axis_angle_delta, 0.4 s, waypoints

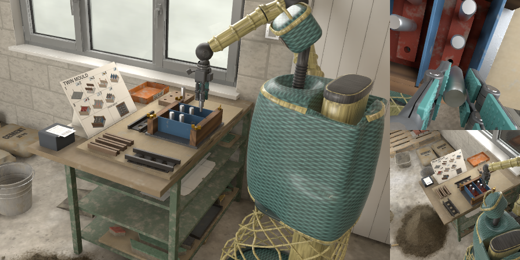R 625 -198 933, 1 -1 -100, 20 -98 1, 23. Base. Camera -481 1338 1654, 54 -72 -43, -79 -61 5

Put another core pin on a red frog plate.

position: -0.8 0.7 -4.8; rotation: 0.79 0.61 -0.02 0.4; gripper: 0.0
base: 0.0 0.0 0.0
